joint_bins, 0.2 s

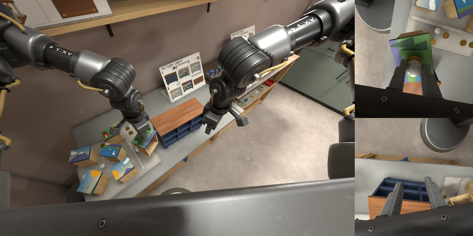R joints 116 23 -112 136 -65 9 -30, 379 -164 365, 0 0 -100, -77 64 0, 40. L joints 109 16 -114 127 -64 4 -37, 402 127 317, 0 0 -100, 81 58 0, 26. Torso joints 909. Base. Camera 124 -6 795, 59 -5 -81, -8 -100 0

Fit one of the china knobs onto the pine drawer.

111 123 119 127 130 106 195 92 137 127 137 125 124 142 215 0 128 128 128 128
